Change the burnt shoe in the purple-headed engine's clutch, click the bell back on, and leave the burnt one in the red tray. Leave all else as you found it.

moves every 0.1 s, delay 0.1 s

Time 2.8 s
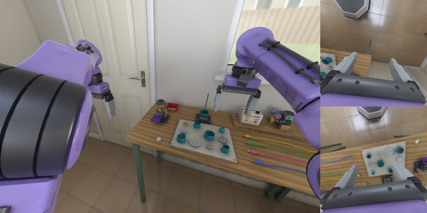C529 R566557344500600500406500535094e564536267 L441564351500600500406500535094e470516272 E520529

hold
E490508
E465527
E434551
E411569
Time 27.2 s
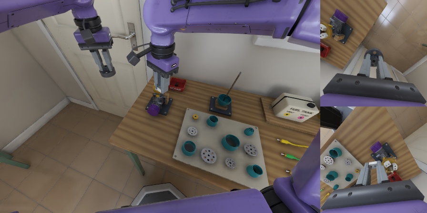C550 R502572334500600499439500579022e564509276 L449563351500600500401500488021e426515270 E493550

R507503541501538500500e474507512
R506511531500530500500e479507510
R504517521500521500500
R502517511
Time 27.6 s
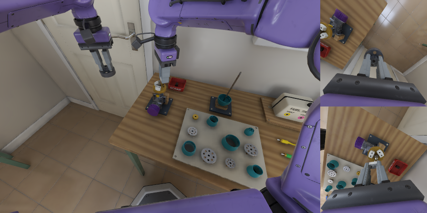C550 R504573347500600499477501597022e555511280 L449563351500600500401500488021e426515270 E493550

R501514504
R501508501501501500500
hold
hold
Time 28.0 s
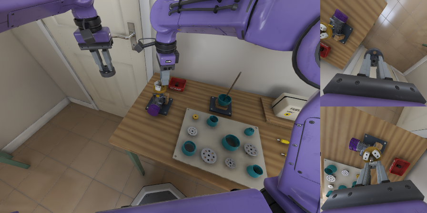C550 R505578349500600500483500599022e553512281 L449563351500600500401500488021e426515270 E493550

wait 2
R500500499
R500501499
R501503499
R501505499
R501506499
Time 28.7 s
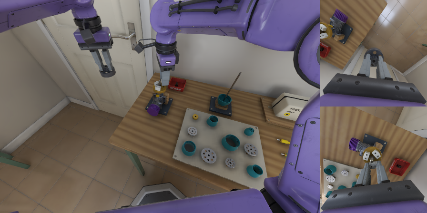C550 R505578349500600500483500599022e554512281 L449563351500600500401500488021e426515270 E493550

R500506499
R500506500
R500507500
R500507500
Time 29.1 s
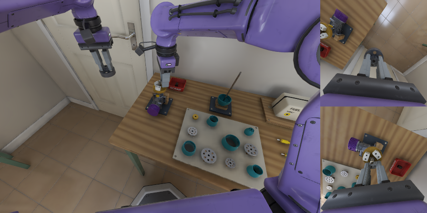C550 R505580349500600500483500599022e554512281 L449563351500600500401500488021e426515270 E493550

R500506500
hold
hold
hold
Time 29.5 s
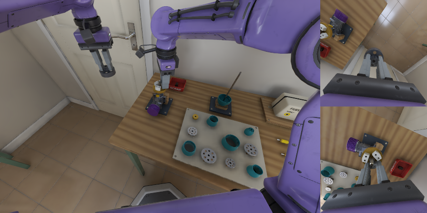C550 R505582349500600500483500599022e553512282 L449563351500600500401500488021e426515270 E493550

R500500499500500500513
hold
hold
R500500500
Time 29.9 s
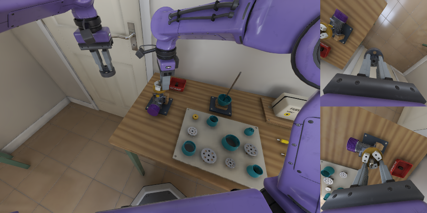C550 R505582349500600500483500599035e553512282 L449563351500600500401500488021e426515270 E493550

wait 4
R500497500
R500494500
R501486499500499500500
R503478499500496500500
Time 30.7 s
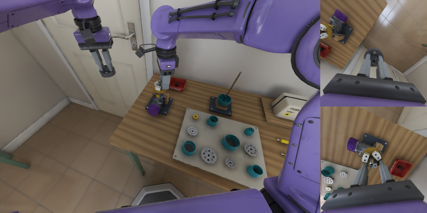C550 R505581349500600500483500599035e553512281 L449563351500600500401500488021e426515270 E493550

R511470499500489500500 L504499500
R522467499500480500500 L510499499
R535469499500471500500e535497498 L523499499
R547474499500464500500e545499498 L539499498
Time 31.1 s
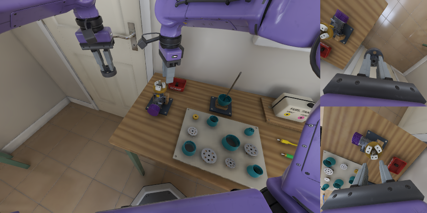C550 R510572349500600500468500595035e557511280 L451563351500600500401500488021e427515271 E493550

R554480498500460500540e551502497 L554498497
R558485497500458499540e553506496 L563498497
R558488497500459499540 L568499496
R557491498500460499520 L569501496
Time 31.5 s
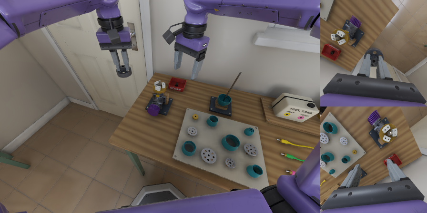C550 R527565348500600501429499571088e573511279 L468562350499600500401499488021e435515272 E493550

R549494498499466500500 L568504496
R537497499499474500500 L565509497
R523499499499483499500 L555515497
L541521498
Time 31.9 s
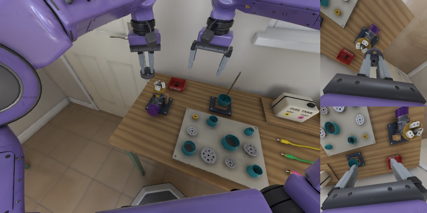C550 R543563347499600500408499539094e587515277 L491564349499600500401499488021e449519275 E493550

R503500499500497499500 L525521498e511508506
L512516499
R500500500 L504510499
L501504500
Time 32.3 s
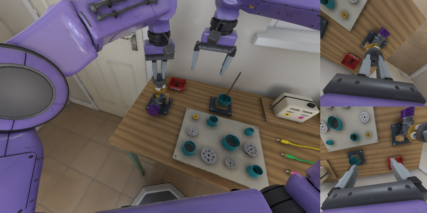C550 R545563347500600500406500535094e590516277 L500571348500600500401500488021e455523277 E493550

hold
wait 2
L500501499
L500502499
L500504499
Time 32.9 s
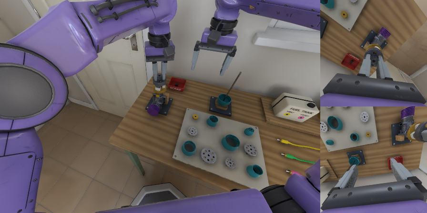C550 R545563347500600500406500535094e589516277 L500572348500600500401500488021e455522277 E493550

L499506500
L499508500
L499511500
L500514500
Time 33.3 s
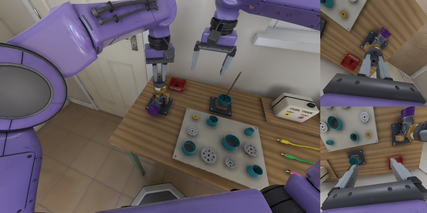C550 R545563347500600500406500535094e589516277 L500574348500600500401500488021e455522277 E493550

L500515500
L500515499
L500515500
L500518500
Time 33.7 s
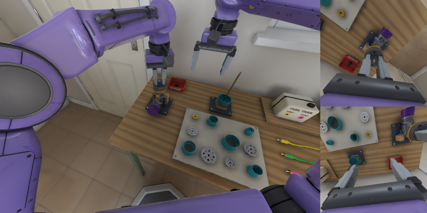C550 R545563347500600500406500535094e589516277 L500578348500600501401500488021e454522278 E493550

L500518500
L500517500498500500500
L500512500
L500506500
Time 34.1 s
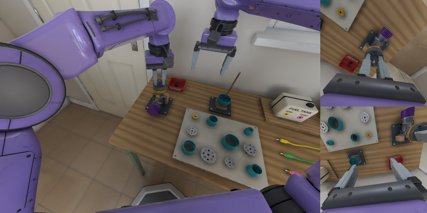C550 R545563348500600500406500535094e589516278 L500578349500600501401500488021e454522278 E493550

L500502500
L500499500
hold
R500499500
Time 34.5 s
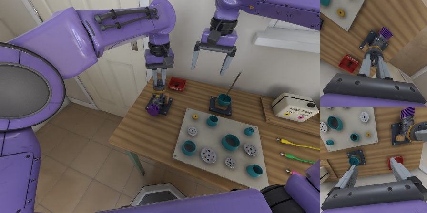C550 R545563347500600500406500535094e589516277 L500578348500600501401500488021e454522277 E493550

hold
hold
hold
L500498500
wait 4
L500497500
hold
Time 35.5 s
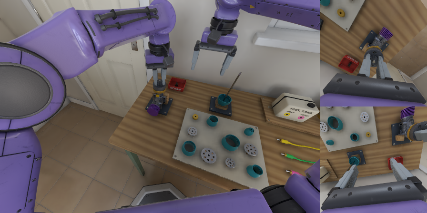C550 R545563347500600500406500535094e589516277 L500578348500600500401500488021e455522277 E493550

hold
L500499500500500500500
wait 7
L500500500500500500511
hold
hold
hold
hold
L500497500
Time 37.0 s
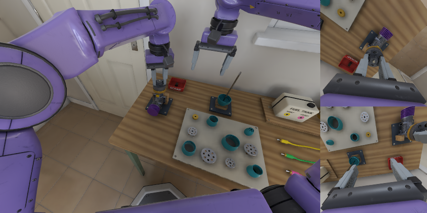C550 R545563347500600500406500535094e589516277 L500578348500600500401500488032e455522277 E493550

L500492500
L499485499
L497477497
L492470493
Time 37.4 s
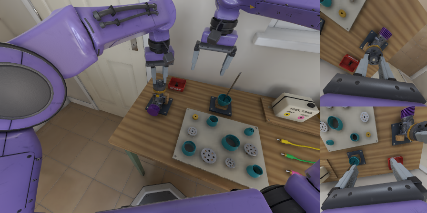C550 R545563347500600500406500535094e589516277 L500575348500600500401500488032e455522277 E493550

L486464489500500500540
L481461485500500500540
L478462482500500500540
L479467483500500500522
